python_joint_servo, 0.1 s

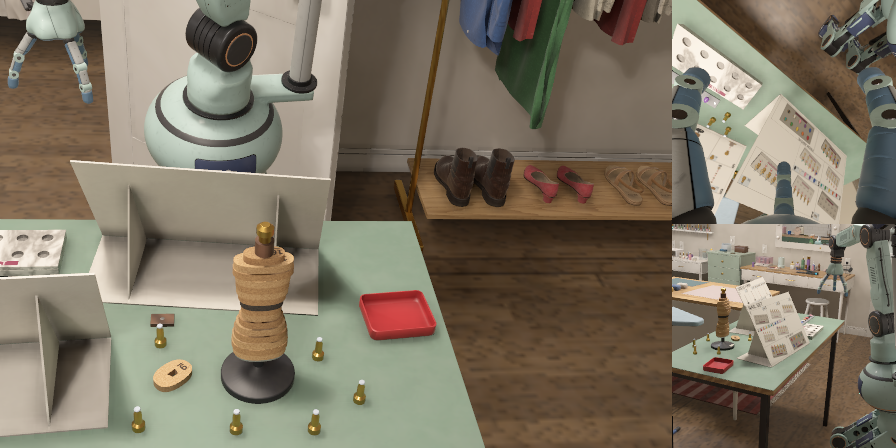R joints 59 2 99 9 73 -151, 227 -342 291, 0 0 -100, 0 100 0, 142, tips 0 -82 147, 71 41 147, -71 41 147. Torso joints 199. Base. Camera 1648 -325 991, -76 29 -58, 29 95 9
arm.servo_j([1.029, 0.039, 1.729, 0.162, 1.282, -2.639])
arm.gripper.move(0.142)
arm.move_thumb(0.000, -0.082, 0.147)
arm.move_index(0.071, 0.041, 0.147)
arm.move_middle(-0.071, 0.041, 0.147)
torso.move(0.199)
base.move(0.000, 0.000, 0.000)

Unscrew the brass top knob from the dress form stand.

arm.move_thumb(0.000, -0.081, 0.147)
arm.move_index(0.070, 0.041, 0.147)
arm.move_middle(-0.070, 0.041, 0.147)
